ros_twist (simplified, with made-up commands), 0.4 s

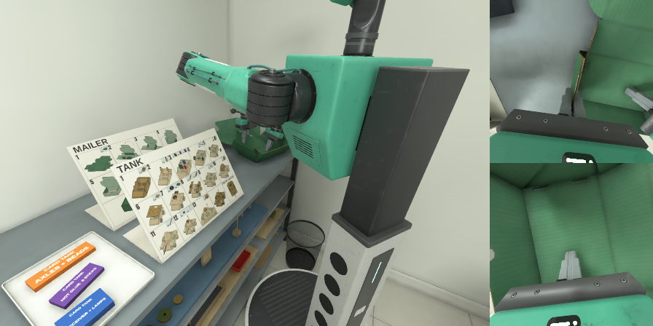R 647 -124 17, -2 36 -93, 97 25 8, 0. L 603 49 115, -3 6 -100, 28 -96 -7, 3. Base. Camera -410 548 547, 80 -40 -45, -43 -90 3

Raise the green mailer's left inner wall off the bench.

right_twist: {linear: {x: 0.000, y: -0.002, z: 0.000}, angular: {x: 0.00, y: 0.00, z: 0.00}}
right_gripper: {position: 0.000}
left_twist: {linear: {x: 0.027, y: -0.089, z: 0.009}, angular: {x: 0.26, y: 0.08, z: 0.00}}
left_gripper: {position: 0.004}
cmd_vel: {linear: {x: 0.000, y: 0.000}, angular: {z: 0.000}}
